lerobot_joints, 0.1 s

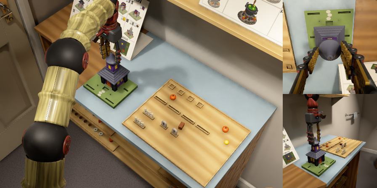R joints -6 41 16 56 0 66 29, 788 79 182, 0 1 -100, 40 92 1, 53. Torso joints 248. Base. Camera -185 -347 1305, 58 18 -80, 29 -96 0
{"j1.pos": -5.8, "j2.pos": 41.1, "j3.pos": 16.2, "j4.pos": 56.4, "j5.pos": 0.4, "j6.pos": 65.7, "j7.pos": 29.4, "grip.pos": 40, "t1.pos": 247.9, "forward.pos": 0.0, "left.pos": 0.0, "turn_left.pos": 0.0}

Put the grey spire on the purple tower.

{"j1.pos": -5.8, "j2.pos": 41.5, "j3.pos": 16.3, "j4.pos": 56.3, "j5.pos": 0.4, "j6.pos": 65.3, "j7.pos": 29.4, "grip.pos": 37, "t1.pos": 248.0, "forward.pos": 0.0, "left.pos": 0.0, "turn_left.pos": 0.0}
